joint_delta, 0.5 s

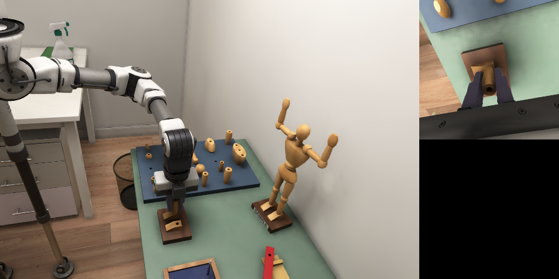R joints -43 73 95 117 108 93 6, 643 -133 825, 1 0 -100, 99 16 1, 19. Torso joints 666. Base. Camera 600 -674 1457, 17 80 -58, 99 -13 11

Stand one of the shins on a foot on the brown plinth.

R504504498498494505498514
